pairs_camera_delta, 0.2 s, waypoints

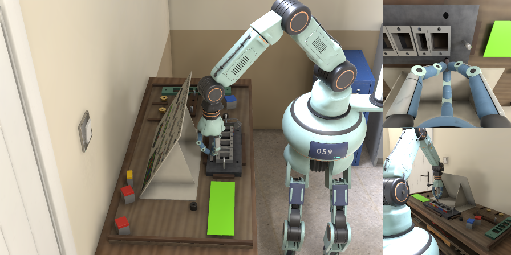R 71 83 1798, 3 83 56, -57 48 -67, 5, tips 0 -10 146, 8 5 146, -10 6 146. Base. Camera 1165, -3 -83 -56

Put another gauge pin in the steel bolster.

position x=+0 y=+0 z=+1 rotation rx=+0.0 ry=-0.2 rz=+0.3 grip=-5 thumb thumb_x=+0 thumb_y=+7 thumb_z=-4 index index_x=-10 index_y=-5 index_z=-6 middle middle_x=+10 middle_y=-6 middle_z=-6 | base forward=+0 left=+0 turn_left=+0.0
